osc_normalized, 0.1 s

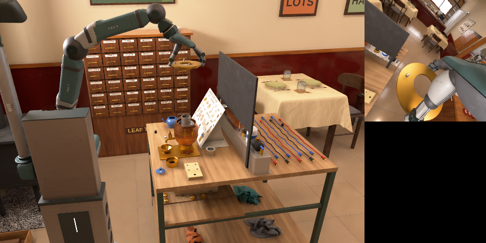R 5 -528 662, 1 -2 -100, -15 -99 2, 96, tips 16 -20 118, 21 114 120, 4 114 119. Base. Camera -1193 -363 974, 90 -11 -43, -12 -99 -1

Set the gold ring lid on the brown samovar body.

[0.000, 0.000, 0.000, 0.000, 0.000, 0.000, -1.00, 0.000, 0.000, 0.000, 0.000, 0.000, 0.000, 0.000, 0.000, 0.000, 0.007, 0.000, -0.004]
